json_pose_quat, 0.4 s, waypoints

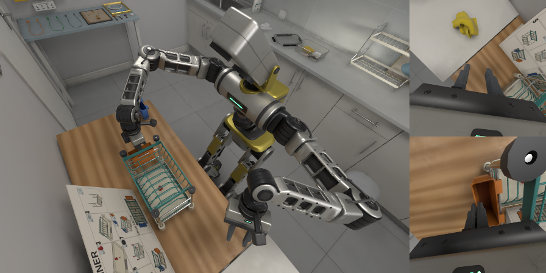R 502 -161 139, 0 0 -100, 2 100 0, 2. L 426 365 253, 34 24 -91, 57 -82 0, 36. Base. Camera 590 359 852, -41 -45 -79, -80 60 7
{"right": {"position": [0.502, -0.161, 0.139], "rotation": [0.000, 0.012, 1.000, 0.001], "gripper": 0.002}, "left": {"position": [0.426, 0.365, 0.253], "rotation": [0.064, -0.932, -0.293, -0.202], "gripper": 0.036}, "base": [0.000, 0.000, 0.000]}

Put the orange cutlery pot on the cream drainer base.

{"right": {"gripper": 0.023}}
